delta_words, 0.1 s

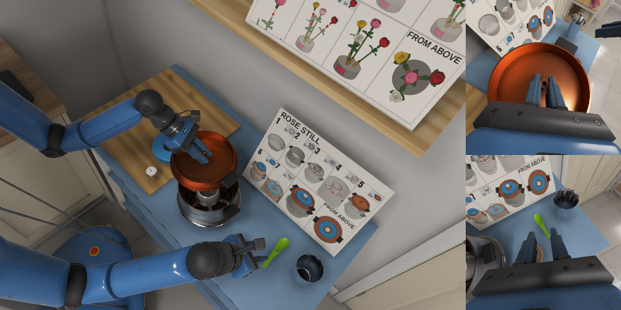R 125 865 260, 62 72 30, 43 0 -90, 30. L -30 809 526, 66 71 -25, -36 1 -93, 16. Base. Camera 1050, 5 83 55, 100 -6 0

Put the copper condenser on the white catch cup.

R right 0 L right 14 down 2 near 35 tipaway 0 close 16 B500500500
